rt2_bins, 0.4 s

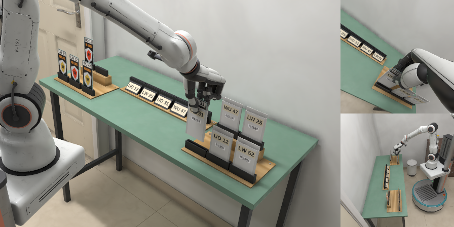R 441 -388 185, 7 -2 -100, 94 -32 7, 0, tips 22 57 176, 34 78 177, 10 78 177, -14 58 83, -29 54 77. Base. Camera -580 -690 770, 81 32 -50, 39 -92 5

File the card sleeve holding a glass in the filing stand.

0 158 188 142 128 128 129 255 128 128 128 128 128 128 128 128 128 128 128 128 128 128 128 128 128 128
